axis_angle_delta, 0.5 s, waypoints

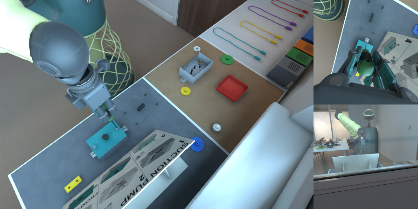R 712 -388 226, 0 1 -100, 100 -7 0, 31. Camera 960 -454 645, -28 37 -89, 80 60 -1

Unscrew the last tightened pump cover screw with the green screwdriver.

position: 0.0 -0.2 0.0; rotation: 0.00 0.00 -1.00 66.6; gripper: 2.1
